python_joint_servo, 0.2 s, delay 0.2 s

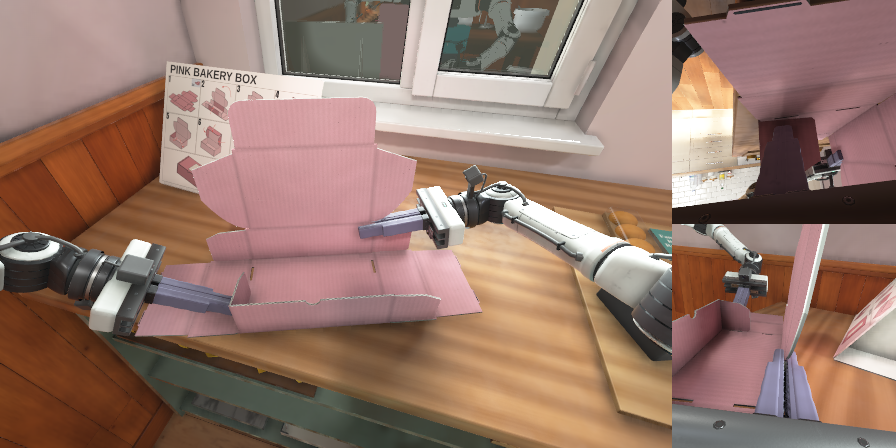R joints 61 33 -69 47 -28 77 -98, 579 -102 64, 0 99 -17, 100 -1 -4, 3. L joints 91 60 -118 95 -19 47 -100, 451 137 33, 0 -87 -50, 100 0 0, 0. Torso joints 298. Base. Camera 153 -8 455, 75 -7 -66, -9 -100 0
right.servo_j([1.073, 0.582, -1.199, 0.820, -0.485, 1.340, -1.715])
right.gripper.move(0.003)
left.servo_j([1.594, 1.044, -2.055, 1.661, -0.337, 0.827, -1.738])
left.gripper.move(0.000)
torso.move(0.298)
base.move(0.000, 0.000, 0.000)

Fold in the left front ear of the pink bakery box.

right.servo_j([1.066, 0.571, -1.202, 0.800, -0.491, 1.345, -1.731])
right.gripper.move(0.000)
left.servo_j([1.622, 0.975, -2.093, 1.780, -0.338, 0.651, -1.680])
